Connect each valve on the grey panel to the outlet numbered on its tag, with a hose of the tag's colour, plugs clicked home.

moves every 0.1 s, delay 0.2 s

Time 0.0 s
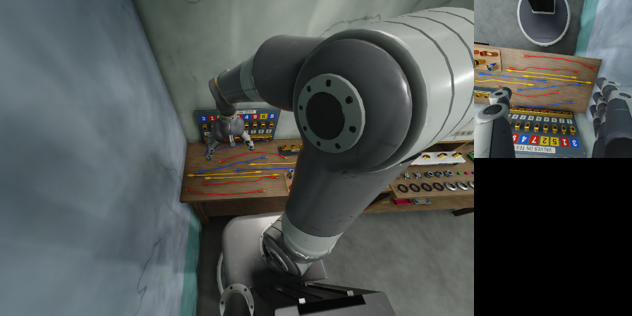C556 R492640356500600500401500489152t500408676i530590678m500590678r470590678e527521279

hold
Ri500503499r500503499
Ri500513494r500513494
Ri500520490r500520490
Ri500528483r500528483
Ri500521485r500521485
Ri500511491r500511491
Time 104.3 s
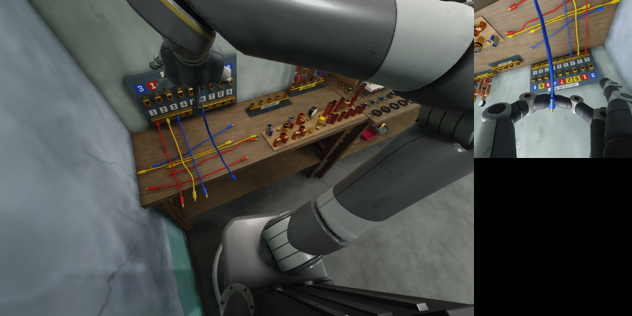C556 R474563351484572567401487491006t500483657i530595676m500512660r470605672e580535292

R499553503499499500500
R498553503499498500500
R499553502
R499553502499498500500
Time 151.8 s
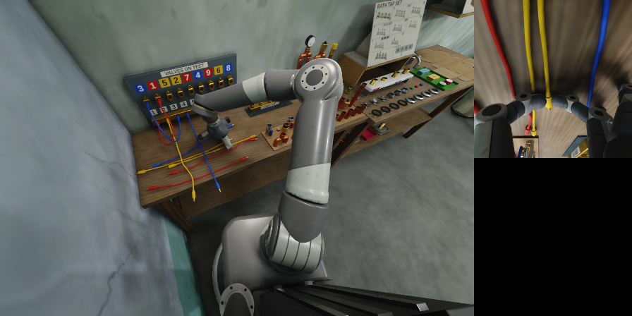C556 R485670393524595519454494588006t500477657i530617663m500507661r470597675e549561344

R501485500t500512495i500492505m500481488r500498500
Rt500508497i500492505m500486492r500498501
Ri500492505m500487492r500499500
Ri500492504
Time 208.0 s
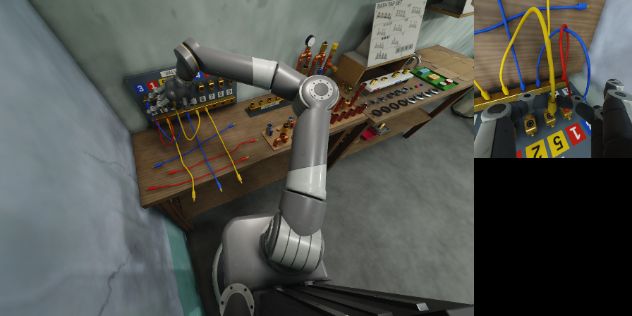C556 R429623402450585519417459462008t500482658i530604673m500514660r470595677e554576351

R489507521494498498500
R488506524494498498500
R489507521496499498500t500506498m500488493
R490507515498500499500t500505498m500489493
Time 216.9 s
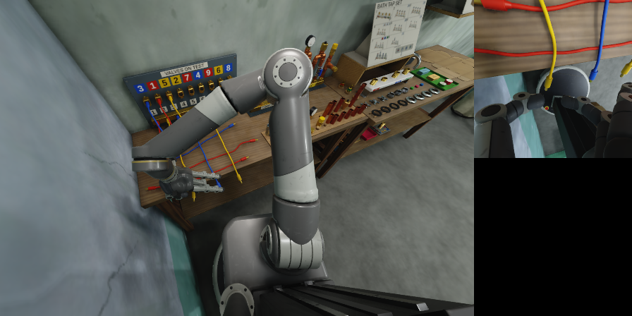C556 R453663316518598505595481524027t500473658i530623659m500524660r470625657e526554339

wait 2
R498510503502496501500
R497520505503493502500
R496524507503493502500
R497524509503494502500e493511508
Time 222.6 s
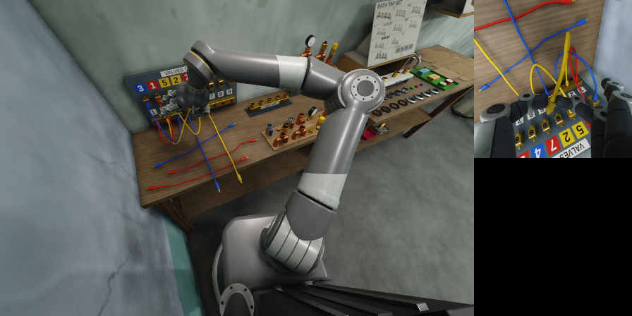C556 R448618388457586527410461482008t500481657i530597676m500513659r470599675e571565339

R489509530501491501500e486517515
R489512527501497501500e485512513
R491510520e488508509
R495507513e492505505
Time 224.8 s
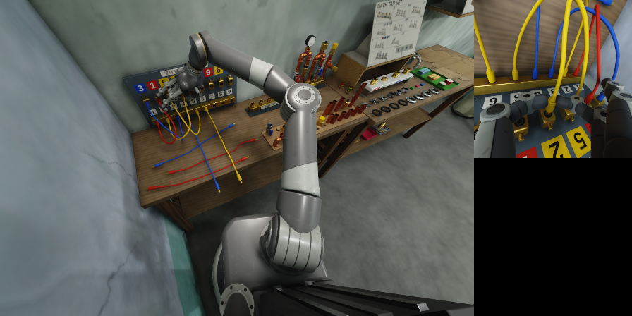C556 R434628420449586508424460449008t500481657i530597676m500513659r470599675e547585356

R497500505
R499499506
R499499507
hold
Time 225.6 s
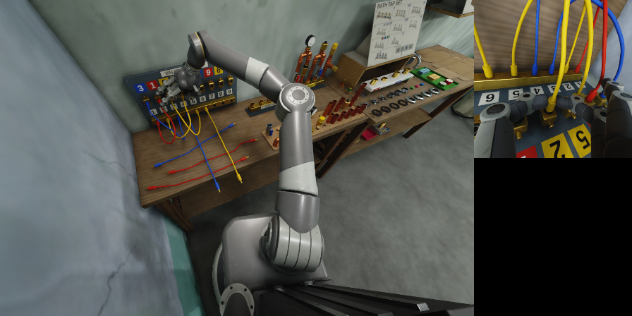C556 R432628423449586509424460449008t500481657i530597676m500513659r470599675e543585357

R498500506
R497500508
R497500510
R497500511
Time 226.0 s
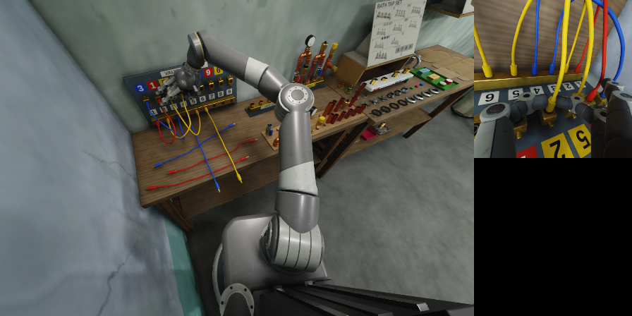C556 R431628424449586509424460449008t500481657i530597676m500513659r470599675e543585357

R496500512
hold
hold
hold
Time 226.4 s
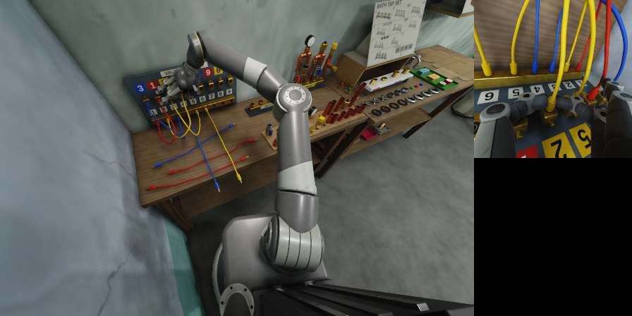C556 R431628425449586509424460449008t500481657i530597676m500513658r470599675e541586358

hold
R498497510
R498496512
hold
hold
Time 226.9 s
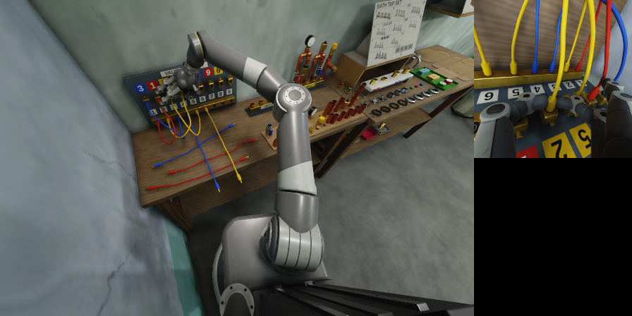C556 R431628426449586509424460449008t500481657i530597676m500513658r470599675e541586358

R499498506t500509495i500499500m500485493
R500499501t500503499m500495498
R500499501t500499500i500501500m500501500
Rt500498500i500501500m500501500
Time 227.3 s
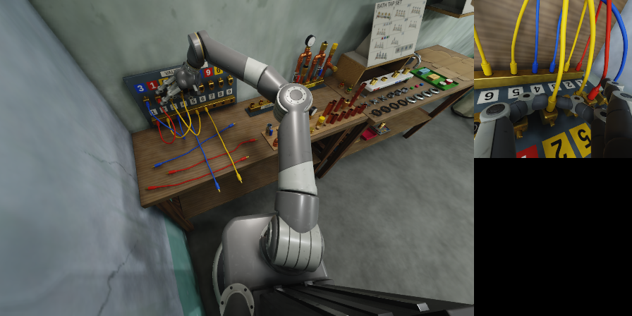C556 R431628425449585509424460449009t500481657i530597676m500513659r470599675e542586358

Rt500497499m500502499
Rt500496500m500503499
Rt500495500i500513492m500506500r500512492
Ri500520487m500506501r500518488
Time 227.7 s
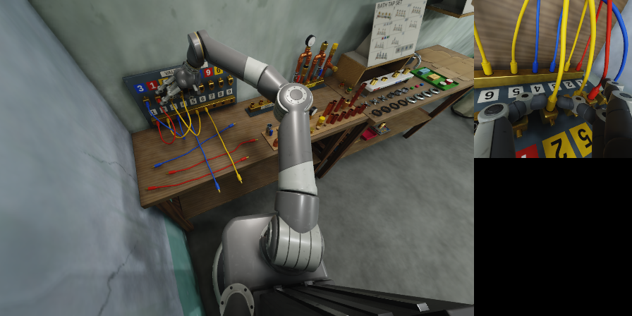C556 R431628425449586509424460449014t500478657i530598676m500516659r470599675e542585357

R501499499t500494501i500520487m500505501r500519487
R502499496t500494502i500514489m500504501r500514490
R504497492t500495501i500508493r500508493
R507493486t500501500i500504496r500504496e514497498
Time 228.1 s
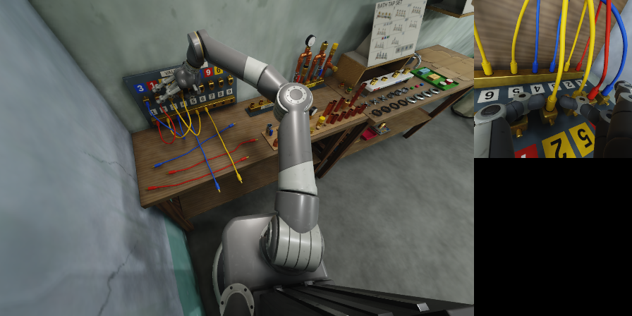C556 R431628425449586509424460449025t500473658i530618663m500522659r470618663e542585357

R510489480i500503497r500502498e519494496
R514482477501500498500i500506495r500503497e520486492
R518475474502500497500r500503497
R522476470501504497500i500505496r500505496
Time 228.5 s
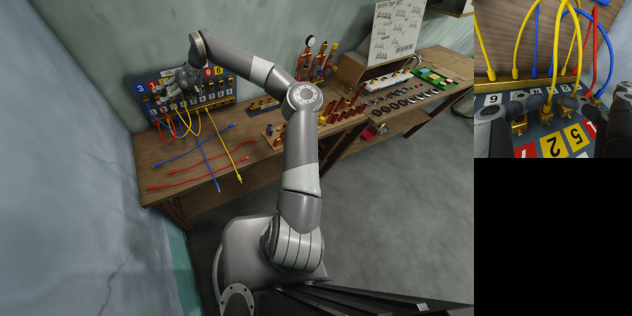C556 R435624418449586509424461449028t500473658i530618663m500524660r470620661e548583356

R527481468501509496500i500503497r500505496
R531490466501515496500e533474475
R533498464500520496500r500503497e533476473
R535502464500522496500r500502498e529475471
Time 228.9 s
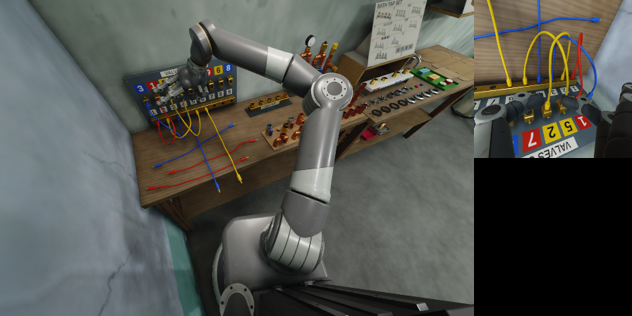C556 R446615405455588517417466456027t500473658i530624658m500524660r470622659e560573348

R534504465500523495500e523473469
R534509468499525495500e516474471
R533514472498526495500e510476473
R533517475498526495500e504478475
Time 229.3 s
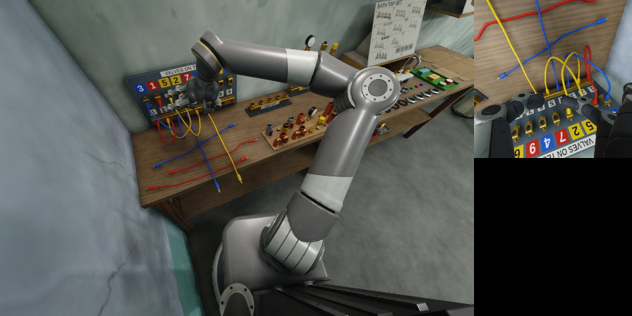C556 R461616389469590531405472487027t500473658i530625657m500524660r470624657e574561335

R533518476498527495500e501480478
R533518476497528495500e498481481
R533518476497527495500e496483483
R533519476496527496500e496487486
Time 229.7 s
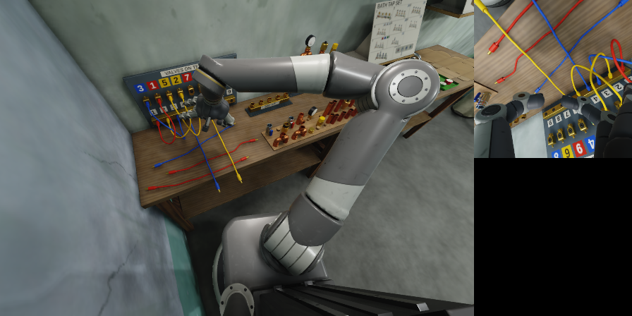C556 R477624378490592538406478528027t500473658i530625657m500524660r470625657e577552324

R532519477496528496500e496489489
R531523482496528496500e494493495
R529527487495527497500
R526530491495527497500
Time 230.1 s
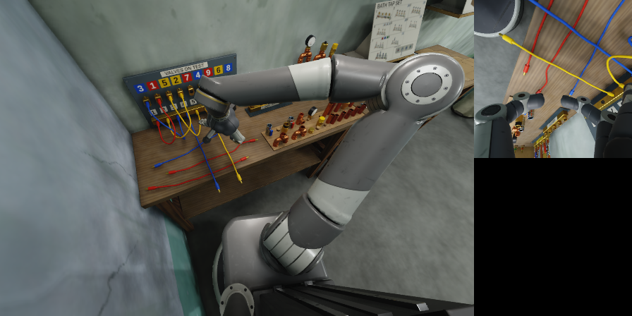C556 R491633368510594533426485565027t500473658i530625657m500524660r470625657e576546317

R524532494495526498500
R519535496496521499500e497511516
R515534498497515499500e499514518
R508527499499508499500e499512515
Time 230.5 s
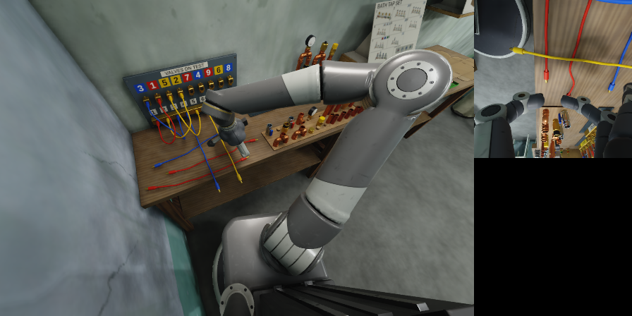C556 R503647364524595519457493590027t500473658i530625657m500524660r470625657e574546319

R502518499500503500500e499508510
R500509499
hold
hold
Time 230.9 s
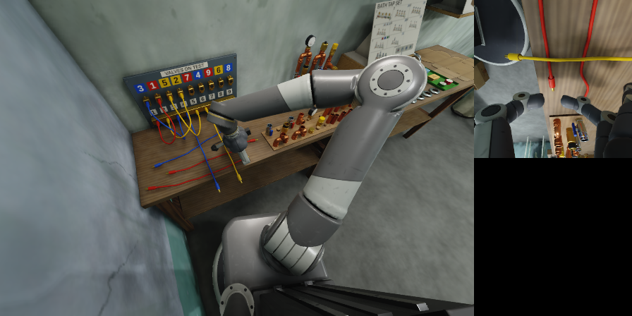C556 R506658363527595514468495595027t500473658i530625657m500524660r470625657e574551325

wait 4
R500510500
R501521500500499500500
R501526500
R501525499500499500500e499513513
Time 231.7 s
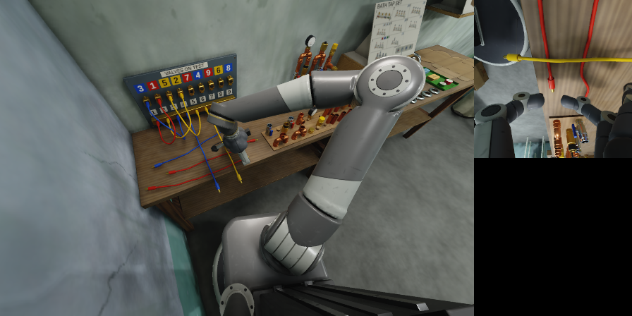C556 R506660363527595515467495594027t500473658i530625657m500524660r470625657e573552327

R500519500e499512511
R500513500
R500507500
hold
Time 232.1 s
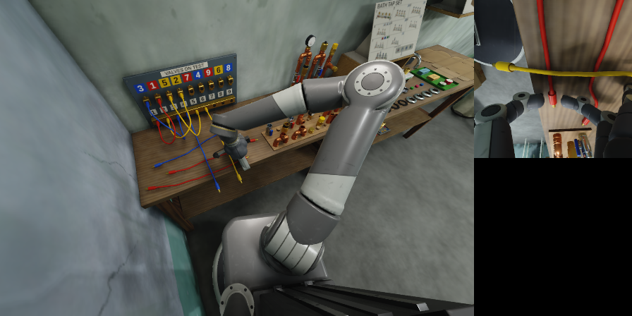C556 R507670363527595515466495594027t500473658i530625657m500524660r470625657e572557332

hold
Rt500502502m500496500
Rt500503502
Rm500495501
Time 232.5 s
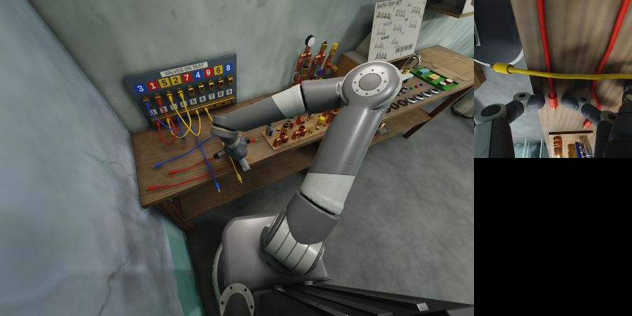C556 R507671363527595514466495594026t500474656i530625657m500524660r470625657e572558333

R499503501t500503501m500495500
Rm500495500
Rt500503501m500495500
Rt500498501m500495500
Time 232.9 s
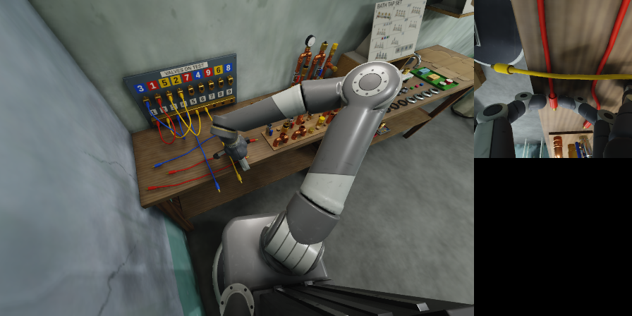C556 R507671363527595514466495594017t500477656i530625657m500518660r470625657e572558333

Rm500495500
Rm500495500
Rt500500502m500500501
Rt500505500i500497503m500494497r500497503
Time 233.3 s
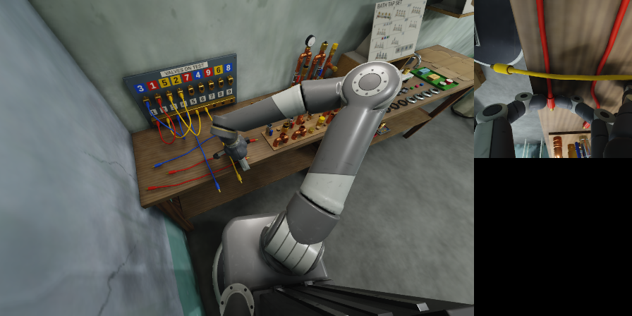C556 R507671363527595515466495594012t500477656i530625657m500512660r470625657e572558333

Rt500509497i500493506m500487492r500493506
Rt500512495i500493506m500482488
Ri500493506r500492506
Rt500512496i500492506m500482489r500492506
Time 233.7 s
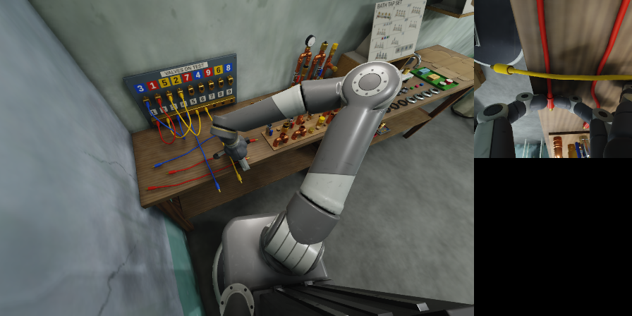C556 R506671363527595515466495594008t500479656i530623658m500510659r470620661e572558333

Rr500492506
Ri500492506m500481489r500492505
Rm500481488r500492505
Ri500492506r500492505
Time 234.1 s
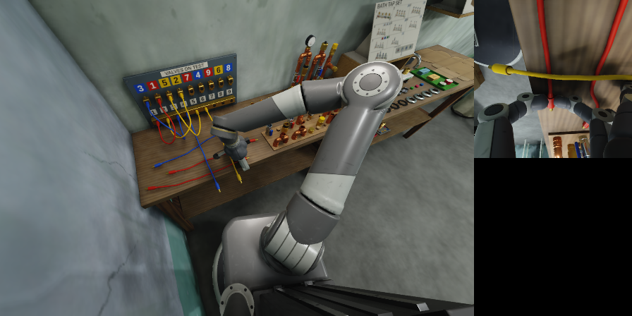C556 R506671363526595516466494594007t500480656i530621660m500511659r470611668e573558333

Rr500492505
R501502500
R501499500t500513495m500480488
R501495500
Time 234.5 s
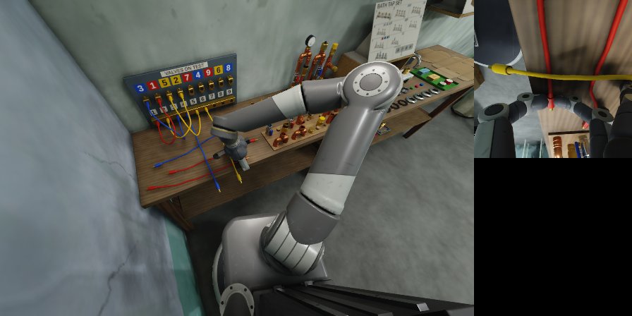C556 R506671363526595516466494594007t500480656i530620660m500510659r470602674e573558332

R501486500i500492506m500479487r500499500
R500479500t500511495i500492506m500480488
R500485500t500508497i500492505m500485492r500498501
R500495500t500506498i500492505m500489494r500496501
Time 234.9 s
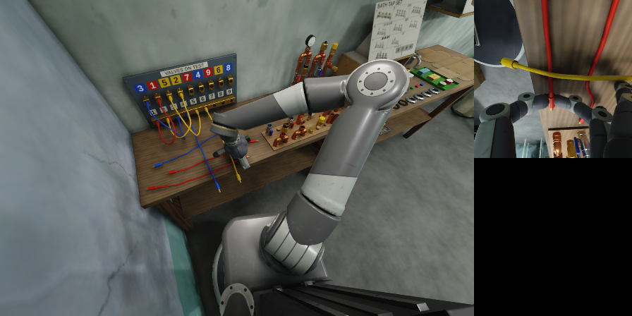C556 R507667363526595515466494594006t500481657i530613666m500511661r470599675e573556330

Rt500507497i500492505m500487492r500497501
Rt500509496i500492505m500485491r500498501
Rt500510495i500491504m500483489r500499500
Rt500511494i500494503m500481488
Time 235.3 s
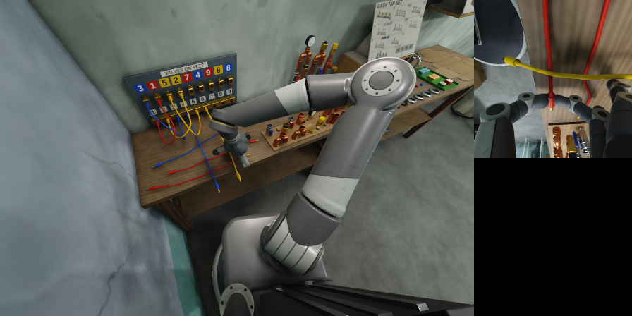C556 R507664363527595515466495594007t500481658i530604672m500511661r470595676e573554328

Rt500512493i500495502m500479486
Rt500513493m500478486
hold
hold
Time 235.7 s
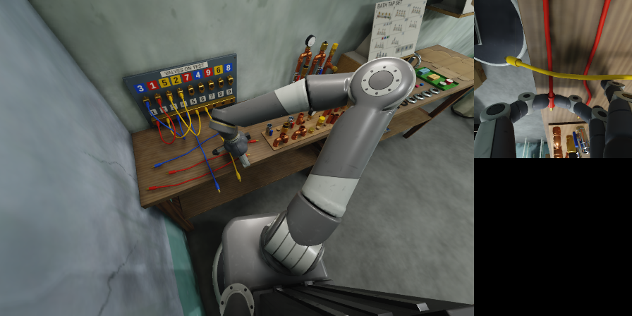C556 R507664363527595515466495594006t500481657i530596676m500511661r470594676e573554328

hold
hold
hold
R504489510501498499500e503497495
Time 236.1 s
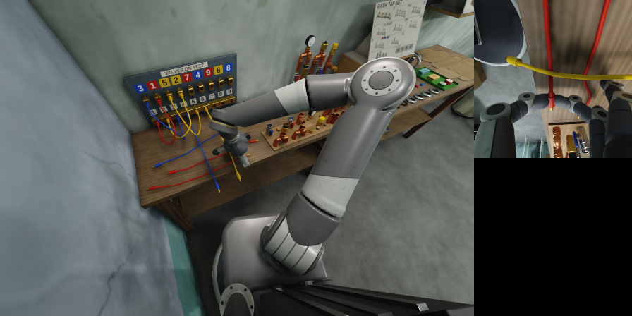C556 R507664363527595515466495594006t500481657i530595676m500511661r470594676e573554328

R509479523502496498500
R513481535503494497500
R516488543503492497500
R518492548504491496500e502500500
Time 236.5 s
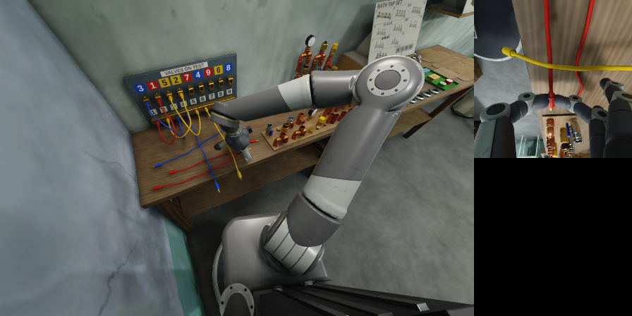C556 R509658370528594518462494592006t500481657i530595676m500511661r470594676e573552326

R519493549505491496500e502502502
R518493549505490497500e502502502
R517491547505490497500e502503501
R515484541506490497500e502500498
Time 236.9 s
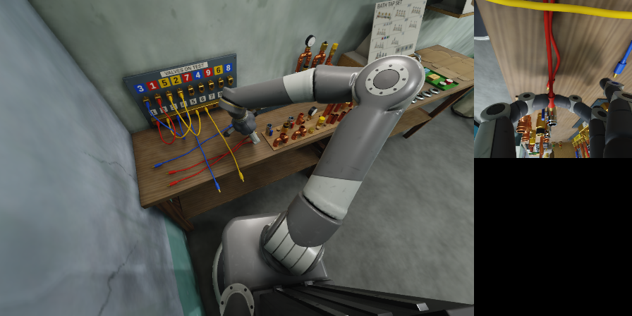C556 R517655391530591527449491586006t500481657i530595676m500511661r470594676e574551325

R510476533505489497500e502495493
R502463520505488496500e500487485
R496454509504487496500e500482478
R493449504504486497500e500480474
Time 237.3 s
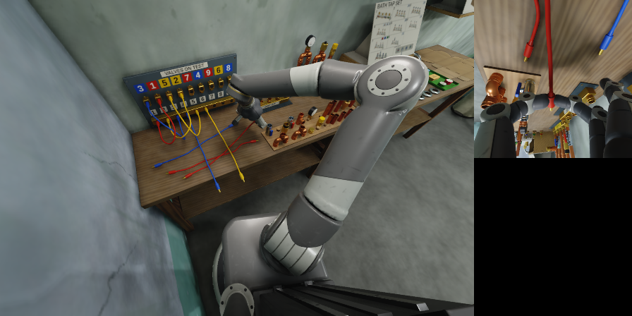C556 R523646408529588538436489576006t500481657i530595676m500511661r470594676e575551324

R493448503504486497500e501482474
R494448503504486497500e502485475
R493448504504486497500e503488477
R493447504504486498500e504490479
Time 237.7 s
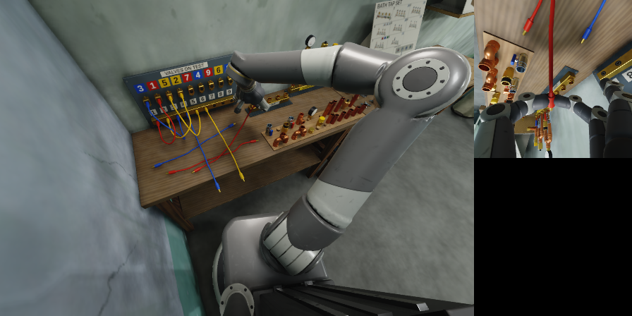C556 R520623410524584549420488559006t500481657i530595676m500511661r470594676e575543314

R493448503504487498500e505493481
R494448503504487498500e506495484
R493448504504486498500e507497487
R494448504505486499500e507499489
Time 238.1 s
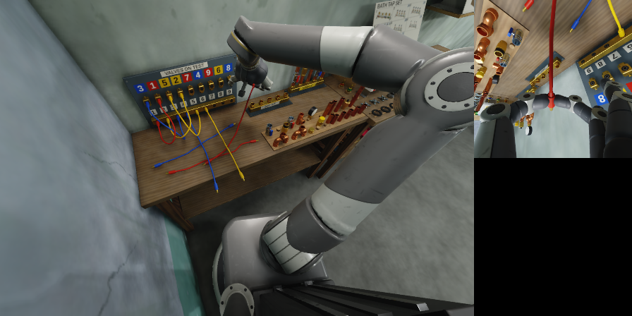C556 R517600412515580558409488540006t500481657i530595676m500511661r470594676e577538304

R494449502504486499500e507500491
R494450499504486499500e507501493
R494452494504486500500e509502493
R494458481503486500500e513504489
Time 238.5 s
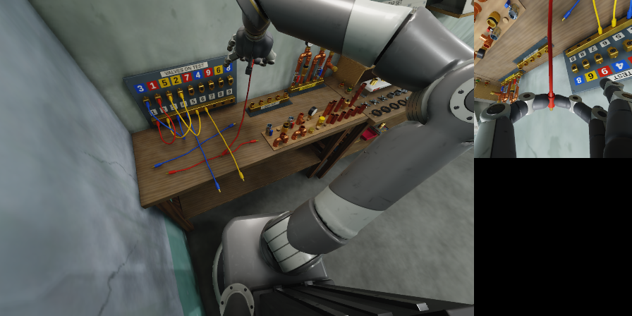C556 R513576413503576565402488518006t500481657i530595676m500511661r470594676e580538299

R495464469501486500500e517505485
R494473459500486500500e520507484
R494481455500486500500e523510484
R494492452500486500500
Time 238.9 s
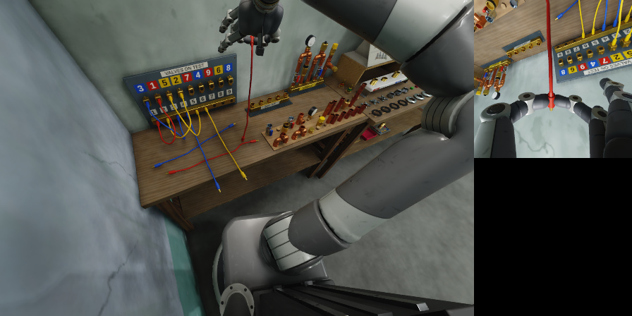C556 R511559403488574567401488496006t500481657i530595676m500511661r470594676e586539294

R494500449499486500500
R493505448499485500500
R493508450499486500500
R494517460498489500500
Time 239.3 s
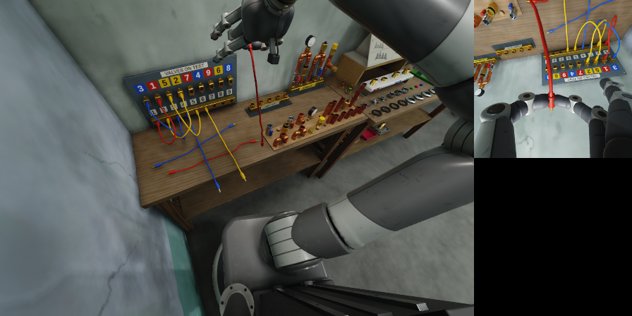C556 R507555381474573563404488474006t500481657i530595676m500511661r470594676e597546287

R495528473498492500500
R496541488498495500500
R498550499e515521507
R498554503e513521508
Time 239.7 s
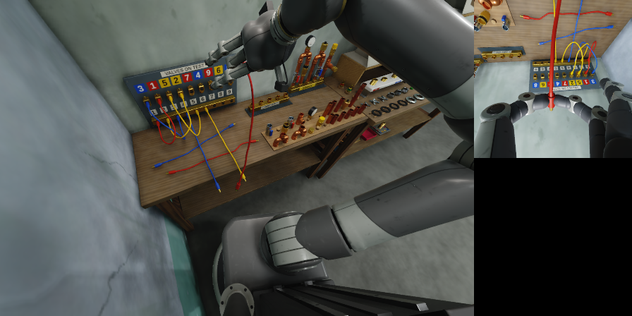C556 R505564366465573558409488460006t500481657i530595676m500511661r470594676e607555283

R498554503e511519506
R498553503499500499500e510516505
R499552503
R498553504
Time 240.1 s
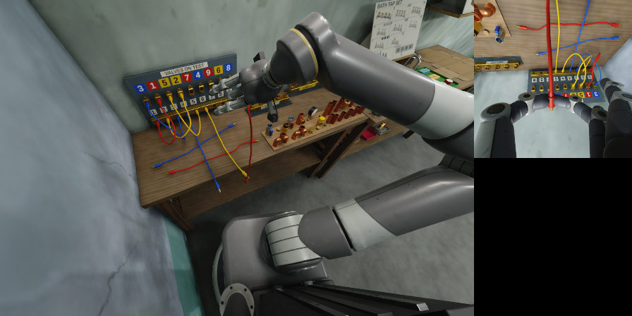C556 R504588367465574557409488459006t500481657i530595676m500511661r470594676e613564286

R499552504499500500500
R497550507498499500500
R494548512496499500500
R490544521493499500500e492505532
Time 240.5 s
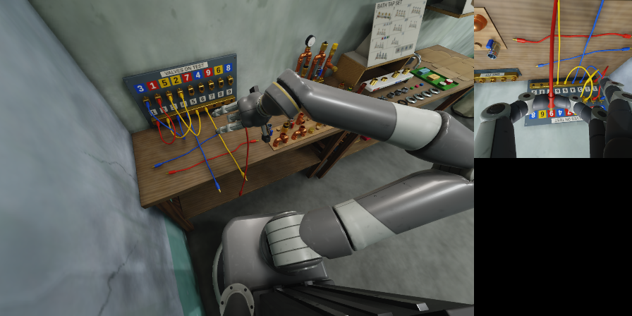C556 R503611369465575556409488459006t500481657i530595676m500511661r470594676e616569288

R487539530491499500500e487506542
R485536536490499500500e482506546
R483532538491499500500e479508546
R481529540492499500500e477510546
